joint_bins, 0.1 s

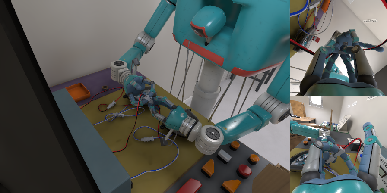R joints 27 13 -40 80 -64 53 -144, 390 75 1045, -10 99 0, 82 8 -56, 9, tips 0 -10 109, 76 0 121, 0 12 111, -83 0 119. L joints -9 0 -5 99 -85 66 -11, 366 68 1007, 36 -93 9, 92 37 16, 11, tips 0 15 123, 9 0 120, 0 -9 120, -15 0 123. Torso joints 610. Base. Camera 620 440 1403, -39 -67 -63, -88 48 3

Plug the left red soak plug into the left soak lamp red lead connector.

128 128 128 128 128 128 127 0 128 128 128 128 128 128 128 128 128 128 128 128 128 128 128 128 128 128 128 0 128 128 128 127 128 128 128 129 128 129 128 128 128 128 128 128
